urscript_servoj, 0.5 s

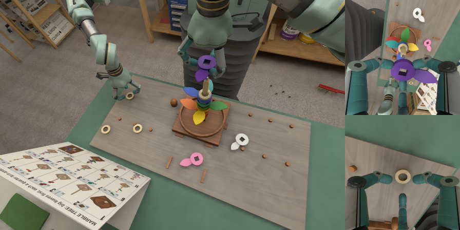R joints 84 64 -104 117 -127 88 44, 406 -332 47, 0 1 -100, -97 25 0, 47, tips 0 -32 133, 27 16 133, -27 16 132. L joints 101 15 -70 104 -128 142 83, 408 24 339, 0 1 -100, 71 71 0, 44, tips 0 32 134, 26 -13 132, -26 -14 132. Torso joints 409. Base. Camera 734 94 684, -40 -25 -88, -37 92 -10
servoj([1.4726, 1.1164, -1.8204, 2.0392, -2.2147, 1.5293, 0.7611]) # right
rq_move(170) # right
set_thumb([0.000, -0.032, 0.133]) # right
set_index([0.027, 0.016, 0.133]) # right
set_middle([-0.027, 0.016, 0.132]) # right
servoj([1.7712, 0.2641, -1.2144, 1.8103, -2.2340, 2.4743, 1.4563]) # left
rq_move(176) # left
set_thumb([0.000, 0.032, 0.134]) # left
set_index([0.026, -0.013, 0.132]) # left
set_middle([-0.026, -0.014, 0.132]) # left
set_torso([0.409])
set_base([0.000, 0.000, 0.0000])

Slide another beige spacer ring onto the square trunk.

servoj([1.4100, 1.0957, -1.8401, 2.0044, -2.2485, 1.4598, 0.7958]) # right
rq_move(171) # right
set_thumb([0.000, -0.031, 0.133]) # right
set_index([0.027, 0.015, 0.132]) # right
set_middle([-0.028, 0.017, 0.133]) # right
servoj([1.6660, 0.2906, -1.2317, 1.9037, -2.2881, 2.4159, 1.5253]) # left
rq_move(203) # left
set_thumb([0.000, 0.023, 0.130]) # left
set_index([0.018, -0.007, 0.128]) # left
set_middle([-0.018, -0.007, 0.128]) # left
set_torso([0.408])
set_base([0.000, 0.000, -0.0001])
